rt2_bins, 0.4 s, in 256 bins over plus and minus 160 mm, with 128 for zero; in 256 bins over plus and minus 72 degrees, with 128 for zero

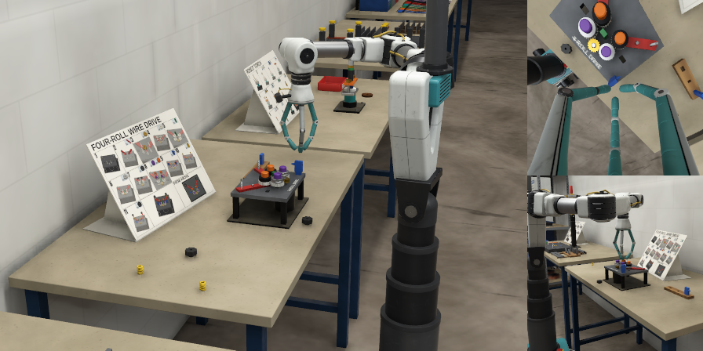R 433 -240 176, 1 0 -100, 48 -88 1, 20, tips 0 -16 199, 14 8 198, -14 8 199. Base. Camera -435 1847 927, 40 -85 -35, -90 -43 -1

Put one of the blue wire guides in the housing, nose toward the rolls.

0 125 131 124 128 129 187 222 128 127 129 129 129 129 127 128 129 128 128 128
